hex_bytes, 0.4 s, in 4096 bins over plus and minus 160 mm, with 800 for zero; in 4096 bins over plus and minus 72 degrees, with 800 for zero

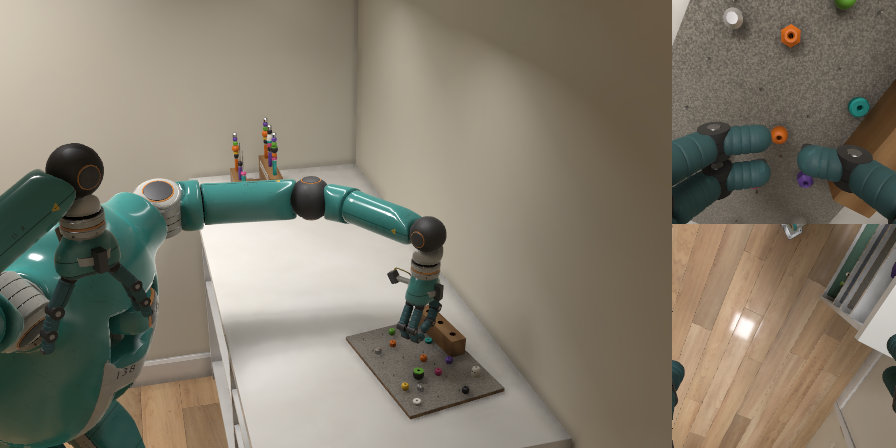R -340 606 943, -1 100 0, 71 0 70, 126, tips 0 -75 146, 12 74 147, -12 74 147. L 179 906 1368, -2 100 0, 62 1 79, 15, tips 0 16 129, 12 -15 131, -12 -15 131. Base. Camera 1772, 0 43 90, 100 0 0

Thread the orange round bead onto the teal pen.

80080080080080080000080080080080080080080080080074C7D096B7FC7FA78AE2A800800800800800800800800800800800800
